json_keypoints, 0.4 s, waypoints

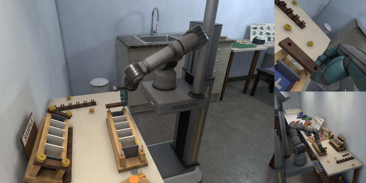R 341 158 104, 4 0 -100, 0 -100 0, 17, tips 13 25 105, 20 55 106, 5 55 105. Base. Camera 505 902 540, -26 -86 -44, -96 29 1
{"arm": {"points": [336.7, 158.1, 223.8, 340.9, 176.1, 103.8, 340.9, 138.9, 104.0], "thumb": [12.9, 25.0, 104.5], "index": [19.9, 54.7, 105.6], "middle": [4.7, 55.1, 104.8]}, "base": [0.0, 0.0, 0.000]}

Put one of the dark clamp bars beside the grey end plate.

{"arm": {"points": [336.2, 157.7, 214.9, 340.7, 168.6, 94.9, 340.7, 145.7, 95.0], "thumb": [15.2, 45.1, 97.5], "index": [18.1, 43.9, 102.5], "middle": [4.4, 46.8, 101.5]}, "base": [0.1, 0.1, 0.000]}
